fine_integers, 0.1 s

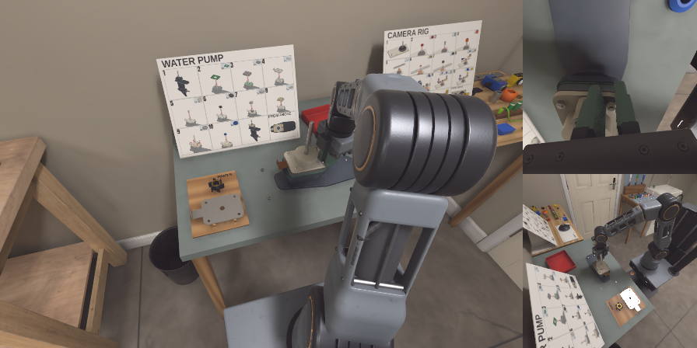R 448 -156 96, 2 3 -100, -97 -22 -3, 15. Base. Head -14 49. Camera 16 147 590, 64 -16 -75, -25 -97 0
44790,-15597,9574,-24271,19356,23,1496,0,0,0,-2493,8484

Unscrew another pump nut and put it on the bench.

44307,-15475,9568,-19814,23894,206,1508,6,-1,4,-2490,8483
